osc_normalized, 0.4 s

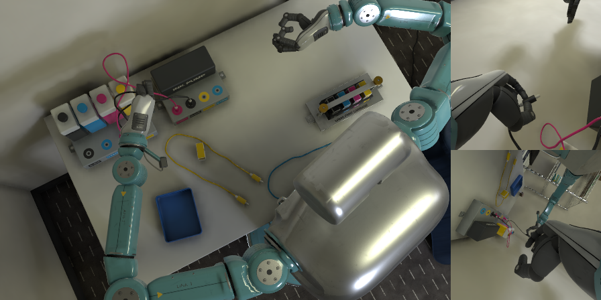R 495 -187 277, 88 38 -28, -40 92 0, 10, tips 17 29 106, 17 65 108, 6 44 74. L 597 174 286, 71 -36 -61, -25 68 -69, 2, tips 18 -34 106, 19 -57 108, 6 -45 62. Base. Camera 184 260 1407, 14 -12 -98, -67 -74 0

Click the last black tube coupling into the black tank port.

[0.000, 0.000, 0.000, 0.000, 0.000, 0.000, 0.78, 0.000, 0.000, 0.000, 0.000, 0.000, 0.000, 0.000, 0.000, 0.000, 0.104, 0.458, -0.131, 0.353, -0.235, -0.155, 1.00, 0.000, 0.000, 0.000, 0.000, 0.000, 0.000, 0.000, 0.000, 0.000, 0.000, 0.000, 0.000]
